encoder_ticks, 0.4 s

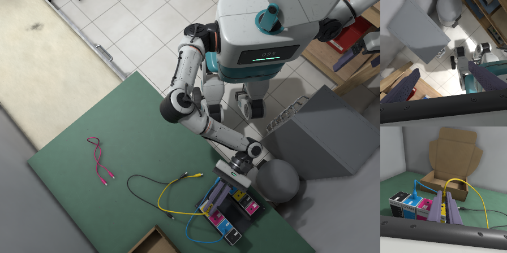R joints 111 22 -126 97 -142 98 122, 647 -277 131, 72 -65 -23, -67 -74 0, 10. L joints 23 132 20 123 -31 99 -142, 226 297 245, 0 0 -100, 0 -100 0, 128. Torso joints 232. Base. Camera 582 -334 1038, -25 3 -97, 12 99 0
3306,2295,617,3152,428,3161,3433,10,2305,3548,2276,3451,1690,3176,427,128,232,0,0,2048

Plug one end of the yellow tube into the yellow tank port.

3293,2293,613,3153,420,3164,3445,0,2305,3548,2276,3451,1690,3176,427,128,232,0,0,2048
